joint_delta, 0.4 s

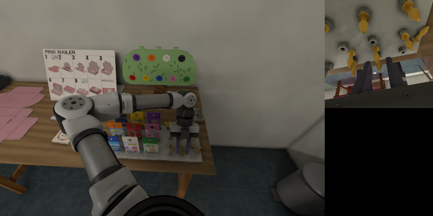R joints -47 97 99 117 61 91 114, 556 -74 800, -50 1 -86, -1 -100 0, 29. Torso joints 547. Base. Camera 252 2 1342, 72 2 -69, 3 -100 0

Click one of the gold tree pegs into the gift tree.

R500500500500500500500471
